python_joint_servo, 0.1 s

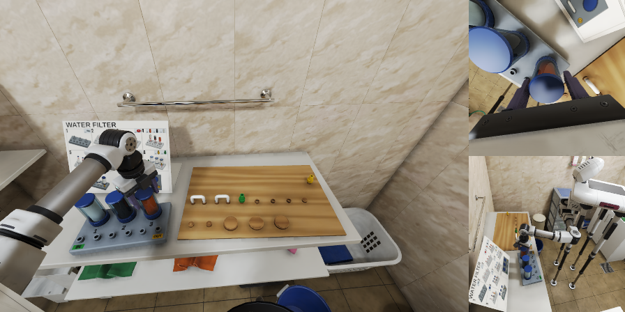R joints -109 93 84 101 86 95 108, 505 436 941, 1 0 -100, 98 -18 1, 65. Torso joints 624. Base. Head 20 39. Camera 250 29 1426, 73 27 -63, 34 -94 0
arm.servo_j([-1.909, 1.620, 1.459, 1.762, 1.501, 1.664, 1.892])
arm.gripper.move(0.065)
torso.move(0.624)
base.move(0.000, 0.000, 0.000)
head.move(0.351, 0.682)

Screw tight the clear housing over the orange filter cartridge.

arm.servo_j([-1.912, 1.633, 1.469, 1.762, 1.486, 1.648, 1.389])
